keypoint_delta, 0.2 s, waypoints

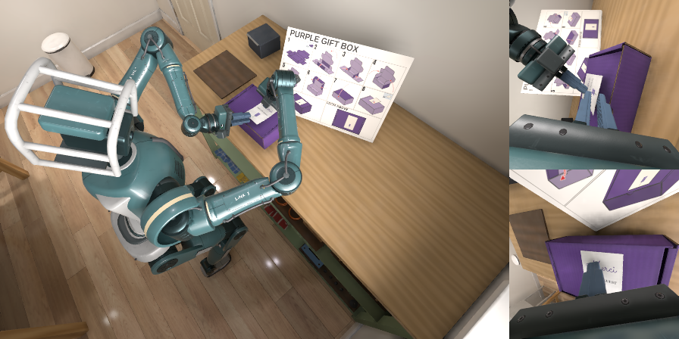R -38 768 661, -30 89 35, 68 45 -58, 0. L -112 759 599, 85 36 39, -29 93 -24, 12. Base. Camera 1698, -10 89 45, 99 11 0

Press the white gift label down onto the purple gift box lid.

R500502501497498501503502496 L485495496500500498500500498 B500501500
